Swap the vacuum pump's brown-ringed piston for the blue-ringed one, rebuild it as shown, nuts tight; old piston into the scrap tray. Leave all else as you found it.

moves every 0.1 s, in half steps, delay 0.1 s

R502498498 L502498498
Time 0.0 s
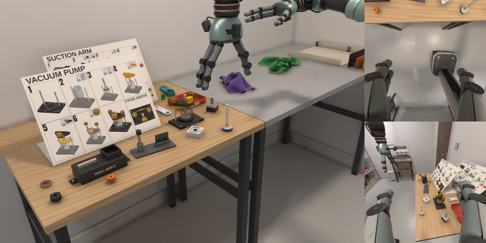C527 R569555551416522450448497585126t500425646i512574647m488574647e662544514 L524571447500600500583500556126t500575645i512426647m488426647e520447401

B501503503
B505510510
B511520519
B516530529
B520539538
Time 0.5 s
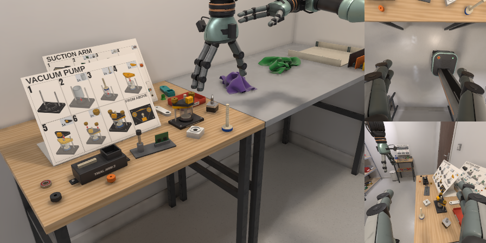C527 R556555547419522446444497583126t500425646i512574647m488574647e649543513 L517570441500600500580501560126t500575645i512426647m488426647e514447394

B524548547
B526554551
R503496494 B529560557
B529561559
B530562561
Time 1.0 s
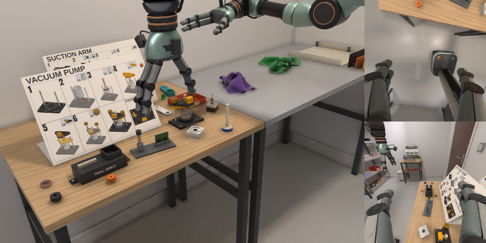C527 R501556520431522431429498571126t500425646i512574647m488574647e600544505 L482571408500600500567500574126t500575645i512426647m488426647e490447362

B529562560
B528559557
B526554552
B524549548
B520541540
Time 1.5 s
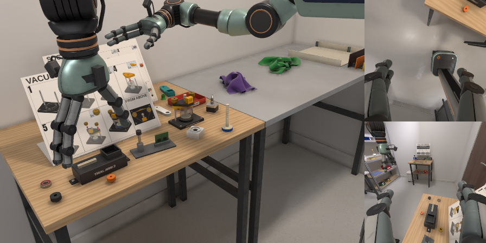C527 R451556481446523419417498555126t500425646i512574647m488574647e552544487 L455571368501600500551499586126t500575645i512426647m488426647e472448324

B516531531
B512521521
B506511511
hold
hold
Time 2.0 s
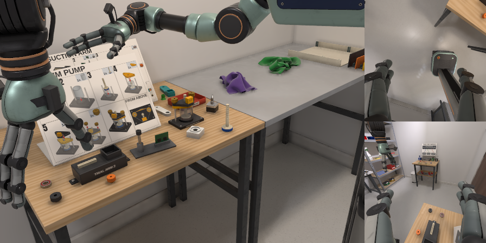C527 R436556465452523415413498549126t500425646i512574647m488574647e537544479 L448571353500600500545500589126t500575645i512426647m488426647e468447312

hold
hold
hold
L499500496
hold
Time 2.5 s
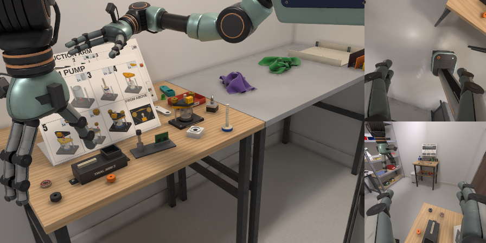C527 R437555466452522415413497549126t500425646i512574647m488574647e536544479 L449571354500600500545500589126t500575645i512426647m488426647e468447312

hold
hold
L506498501
R504510501e496508501 L504510499e497510508
R502526500e496524501 L502528498e497526508
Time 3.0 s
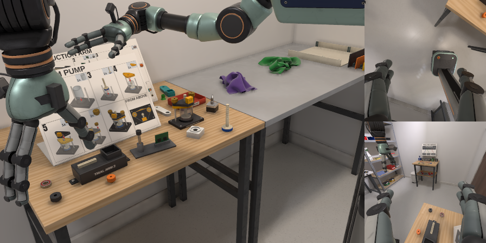C527 R437556466451522415413497549126t500425646i512574647m488574647e536544479 L449572354500600500545500589126t500575645i512426647m488426647e468448312

R500542500e496538501 L500542498e496540510
R500546500e496542501 L502546500e496544510
R502542500e498542502 L504542501e499544504
R504526501e498534502 L504526501e502532500
R506512499 L504510499
